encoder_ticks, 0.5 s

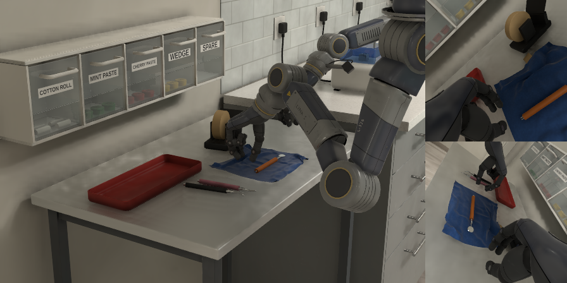R joints 61 83 -107 110 84 -33 -14, 445 -121 939, 11 7 -99, 50 86 12, 17, tips 15 31 124, 24 62 125, 6 63 125, -10 40 66, -21 39 60. L joints 48 28 -70 114 14 -85 24, 467 131 916, 1 0 -100, -99 15 -1, 21, tips 15 -29 124, 23 -65 125, 7 -65 125, -10 -39 64, -22 -40 58. Torso joints 607. Base. Camera -152 1496 1443, 44 -84 -31, -89 -46 -1
2745,2992,834,3295,3001,1670,1889,17,15,31,124,24,62,125,6,63,125,-10,40,66,-21,39,60,2592,2362,1247,3340,2203,1076,2318,21,15,-29,124,23,-65,125,7,-65,125,-10,-39,64,-22,-40,58,607,0,0,2048

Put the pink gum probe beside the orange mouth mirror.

2744,2991,833,3295,3000,1670,1889,16,15,30,124,24,62,125,7,64,125,-10,40,66,-21,39,60,2715,2436,1256,3265,2516,1159,1954,21,15,-29,125,23,-65,125,7,-65,125,-10,-40,66,-21,-39,59,607,0,0,2048
